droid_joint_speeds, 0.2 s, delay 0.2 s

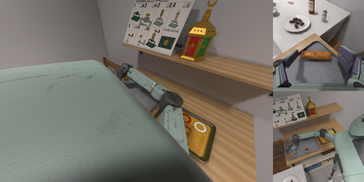R joints -35 83 -79 71 -67 63 -55, 292 689 42, -62 42 -67, 48 87 9, 114. Torso joints 621. Base. Head 58 42. Camera 200 71 516, 39 63 -67, 85 -53 0

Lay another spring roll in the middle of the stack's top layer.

[-0.01, -0.02, -0.01, -0.01, -0.01, -0.01, -0.01, 0.20, 0.000, 0.000, 0.000, 0.00, 0.00, 0.00]
